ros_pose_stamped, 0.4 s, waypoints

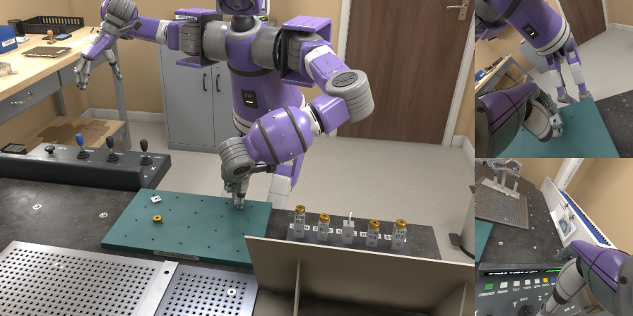R 350 -332 272, 0 0 -100, 95 -30 0, 96, tips 15 -12 123, 21 106 124, 4 106 125, -13 107 122. L 398 161 33, 0 0 -100, 82 58 0, 19, tips 15 -29 124, 24 -64 125, 6 -64 125, -10 -40 60. Camera 1225 640 695, -76 -44 -48, -50 87 -1
right_pose: {position: {x: 0.3505, y: -0.3324, z: 0.2723}, orientation: {x: 0.805, y: 0.593, z: 0.002, w: 0.001}}
right_gripper: {position: 0.0960}
right_thumb: {thumb_x: 0.0150, thumb_y: -0.0120, thumb_z: 0.1231}
right_index: {index_x: 0.0211, index_y: 0.1056, index_z: 0.1242}
right_middle: {middle_x: 0.0040, middle_y: 0.1063, middle_z: 0.1253}
right_ring: {ring_x: -0.0125, ring_y: 0.1067, ring_z: 0.1216}
left_pose: {position: {x: 0.3978, y: 0.1609, z: 0.0331}, orientation: {x: -0.460, y: -0.888, z: 0.002, w: 0.000}}
left_gripper: {position: 0.0195}
left_thumb: {thumb_x: 0.0154, thumb_y: -0.0295, thumb_z: 0.1241}
left_index: {index_x: 0.0236, index_y: -0.0641, index_z: 0.1252}
left_middle: {middle_x: 0.0057, middle_y: -0.0638, middle_z: 0.1252}
left_ring: {ring_x: -0.0100, ring_y: -0.0401, ring_z: 0.0603}

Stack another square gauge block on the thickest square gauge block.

left_pose: {position: {x: 0.3984, y: 0.1692, z: 0.0571}, orientation: {x: -0.422, y: -0.907, z: 0.002, w: 0.000}}
left_gripper: {position: 0.0048}
left_thumb: {thumb_x: 0.0162, thumb_y: -0.0426, thumb_z: 0.1206}
left_index: {index_x: 0.0226, index_y: -0.0572, index_z: 0.1232}
left_middle: {middle_x: 0.0055, middle_y: -0.0571, middle_z: 0.1229}
left_ring: {ring_x: -0.0100, ring_y: -0.0411, ring_z: 0.0573}
